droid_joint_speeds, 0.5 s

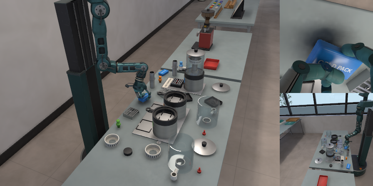R joints -33 -10 94 -16 -105 -38, 267 114 38, 8 23 -97, 33 91 24, 44, tips 0 19 124, 31 18 153, -31 18 153. Torso joints 811. Base. Camera 880 -1210 1008, -37 76 -54, 91 40 -5

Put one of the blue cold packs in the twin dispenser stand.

[0.69, -0.05, 0.62, -0.31, -0.21, -1.07, 0.81, 0.000, 0.000, 0.000, 0.000, 0.000, 0.000, 0.000, 0.000, 0.000, 0.000, 0.000, 0.000, 0.000]
